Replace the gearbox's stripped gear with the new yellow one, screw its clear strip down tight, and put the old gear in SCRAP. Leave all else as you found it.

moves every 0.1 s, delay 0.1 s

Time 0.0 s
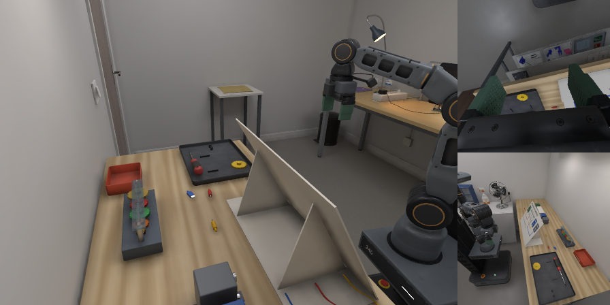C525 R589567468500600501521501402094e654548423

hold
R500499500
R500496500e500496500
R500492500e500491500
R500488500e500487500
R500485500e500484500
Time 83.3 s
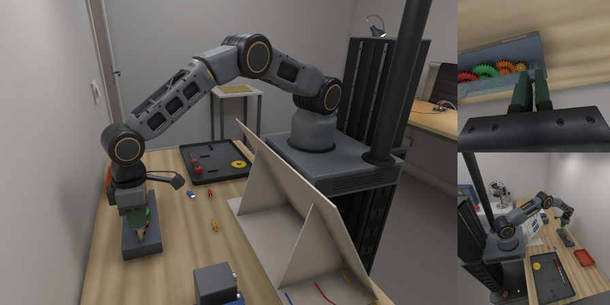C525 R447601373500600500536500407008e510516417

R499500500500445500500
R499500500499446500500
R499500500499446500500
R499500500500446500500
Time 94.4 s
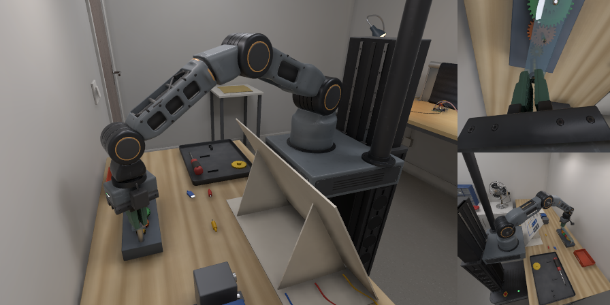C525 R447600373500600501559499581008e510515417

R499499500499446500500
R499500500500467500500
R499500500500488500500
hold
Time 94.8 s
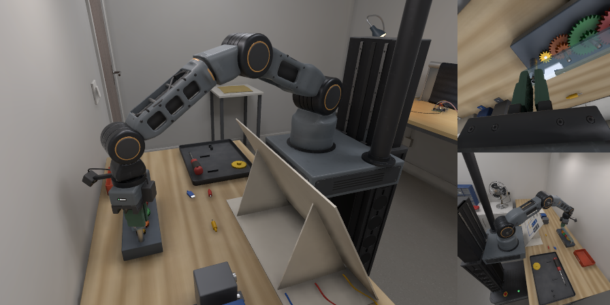C525 R447600373500600500501500600008e510516417

hold
R499500500500501501535
hold
hold
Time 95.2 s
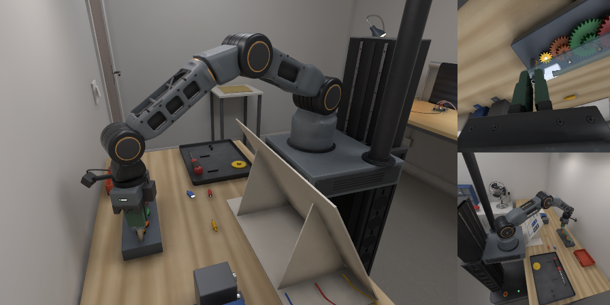C525 R447600373500600500500500600008e510515417

hold
hold
hold
hold
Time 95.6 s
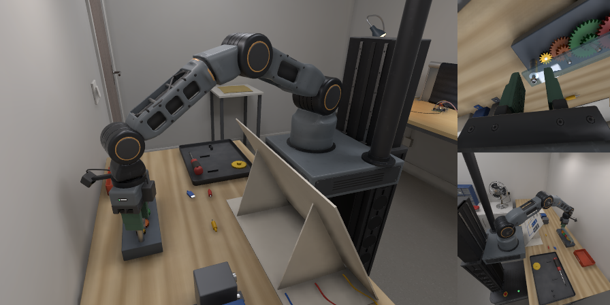C525 R447600373499600500500500600036e510515417

hold
R500498500
R500493501
R499488503500504500500
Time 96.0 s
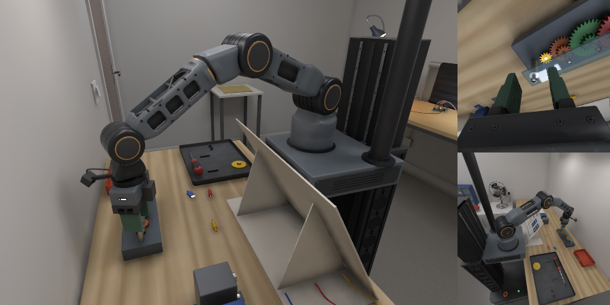C525 R447599373499600500500500600043e510515417

R496490514500521500500
R492495525500538500500
R490498532500548500500
R489499535500552500500
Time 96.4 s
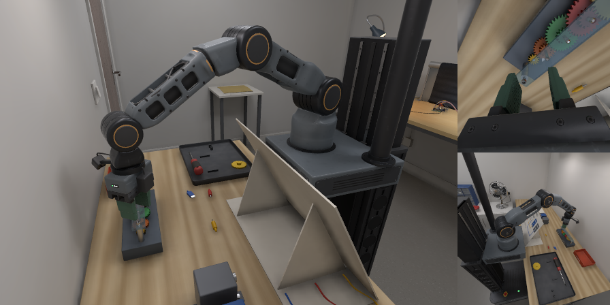C525 R444596382500600500548500588043e510510422

R489500534500551500500
R490500530500545500500
R493500522501533500500
R496500513501520500500
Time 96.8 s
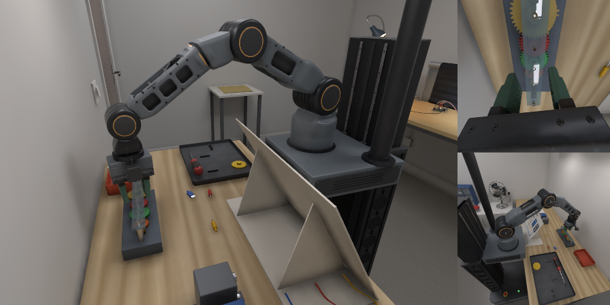C525 R440596395500600500590500544043e508508427

R498500506500510500500
hold
hold
hold
R500506500
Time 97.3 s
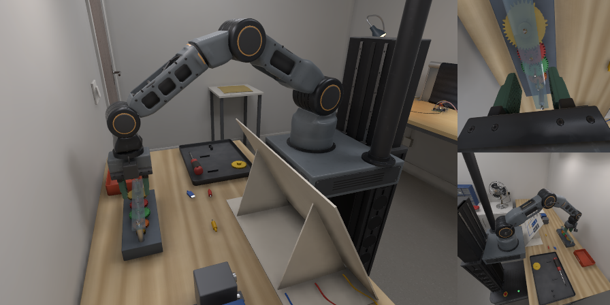C525 R440596397500600500595500531043e507508429

R500513500
R500516500
R500514500
R500508501
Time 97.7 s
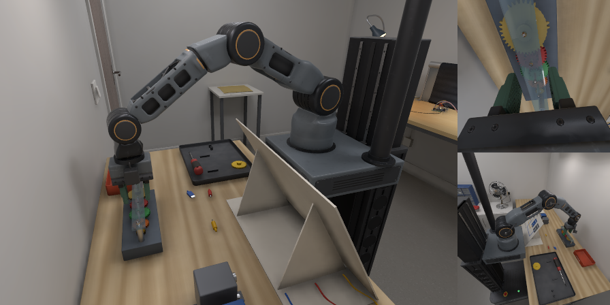C525 R440601397500600500595500532043e506510428

hold
hold
hold
R500499500500501499460
R500499500500501499460
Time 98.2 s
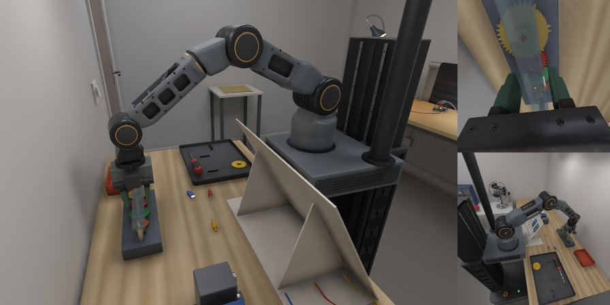C525 R440603397500600500595500532043e506511428

R500500500500500500460
hold
hold
R500500500500500500466
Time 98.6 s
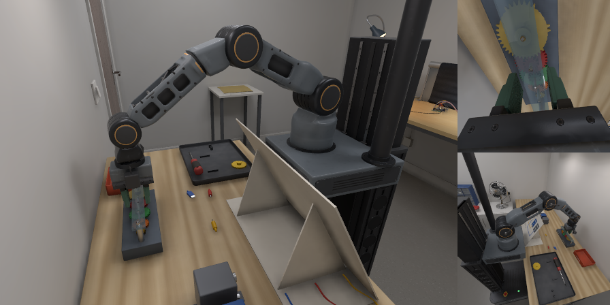C525 R440602397500600500595500531035e506511428

hold
hold
R500499500
R500497500
R500495500
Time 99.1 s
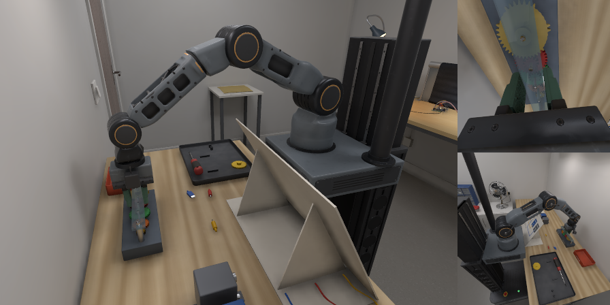C525 R440602397500600500595500531030e506511428

R500494500
R500496500
R500498500
hold
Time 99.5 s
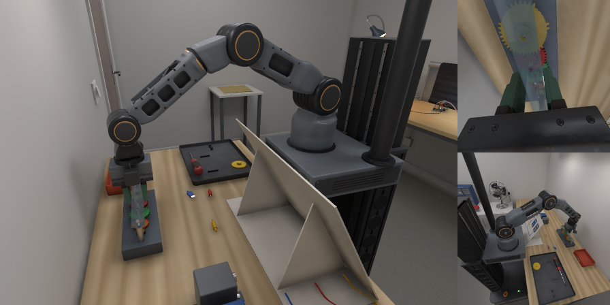C525 R440600397500600500595500531030e506510428

hold
hold
R501494500
R503489503
R512489513
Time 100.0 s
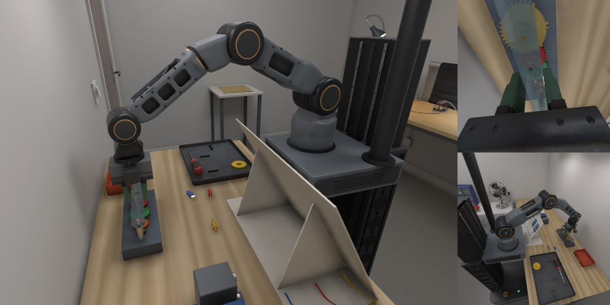C525 R440599397500600500595500531030e507510429

R523492525
R534495535
R539500541
R535512537
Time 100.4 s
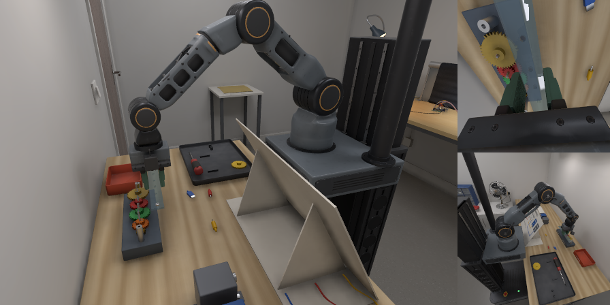C525 R451596409500600500595500531030e513498434

R526523527
R515531516
R507532506
R502532502
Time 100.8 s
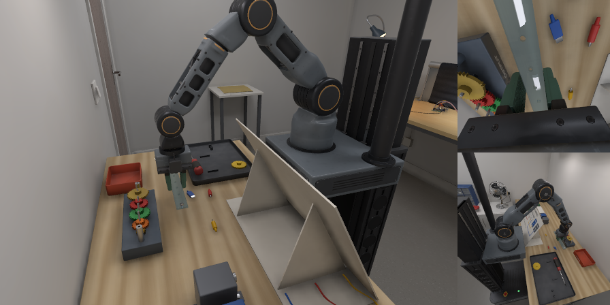C525 R461607419500600500595500531030e515494439

R500530500
R500525500
R501519500
R500512500
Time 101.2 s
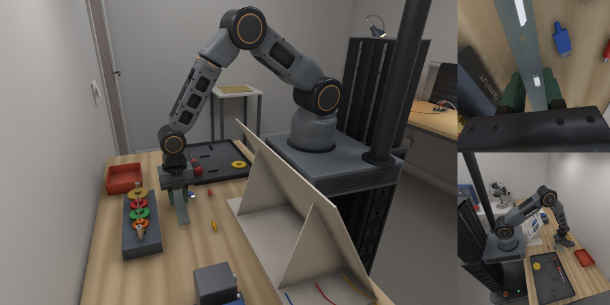C525 R461619420501600500595499531030e509501437

R500508500
R500504500
hold
hold
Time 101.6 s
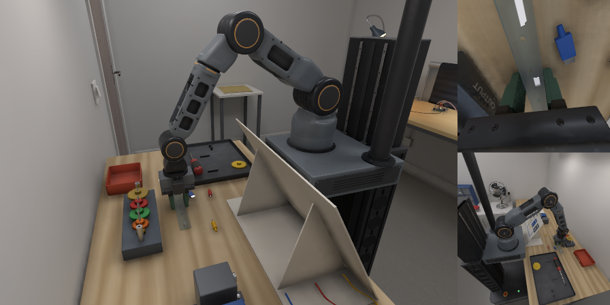C525 R461622420500600500595500531030e507504436

R500501500500500500513
hold
hold
hold
hold
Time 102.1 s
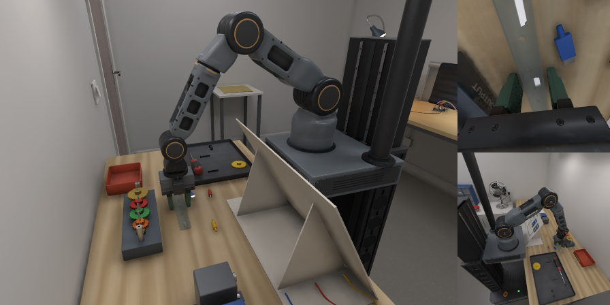C525 R462622420500600500595500531043e507504436

R499500500
R500496500
R500490500
R500480500
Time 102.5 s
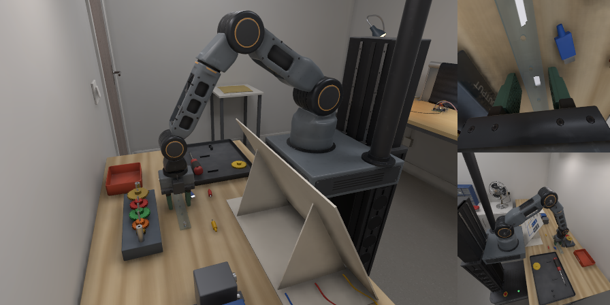C525 R461621420500600500595500531043e507504436

R500468500
R498460499
R494456498
R481463494
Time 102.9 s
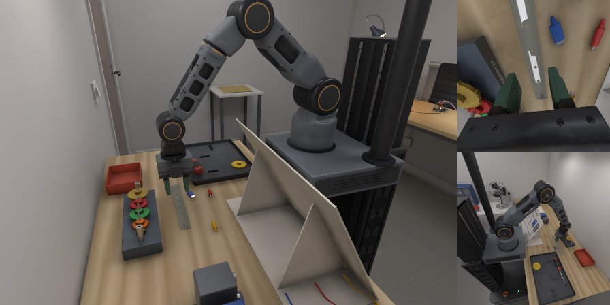C525 R461606419500600500595500531043e513496438

R463475488
R452487485
R453496486
R463499489
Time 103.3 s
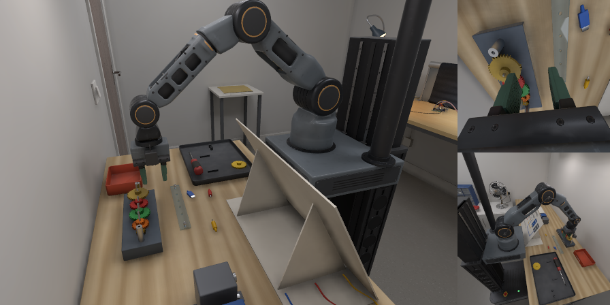C525 R444596414501600500595499531043e511498438

R476501492
R487501496
hold
R499500500
